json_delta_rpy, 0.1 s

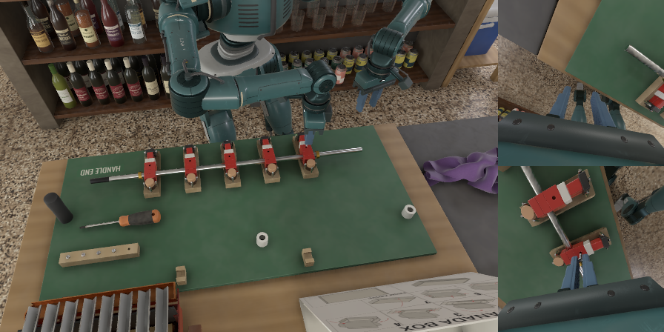R 431 -52 916, 0 0 -100, -83 56 0, 8. L 420 168 928, -1 0 -100, -9 -100 0, 38. Base. Camera 920 -547 1655, -53 32 -79, 52 85 0

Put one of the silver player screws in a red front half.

{"right": {"position": {"x": 0.1, "y": -0.1, "z": -4.3}, "grip": 0.00}}
